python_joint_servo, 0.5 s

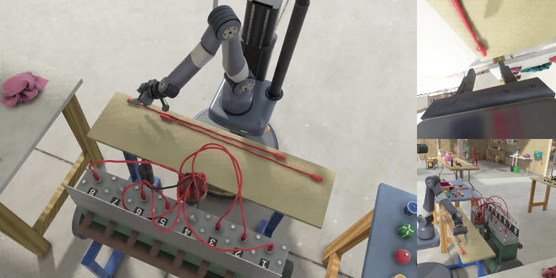R joints 44 21 114 -78 33 -69, 288 -390 73, -1 -74 -67, 100 -1 0, 55. Torso joints 375. Base. Camera 1100 217 1419, -47 -15 -87, -37 93 4
arm.servo_j([0.773, 0.370, 1.983, -1.365, 0.584, -1.202])
arm.gripper.move(0.055)
torso.move(0.375)
base.move(0.000, 0.000, 0.000)

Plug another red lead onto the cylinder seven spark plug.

arm.servo_j([0.795, 0.400, 1.997, -1.505, 0.567, -1.082])
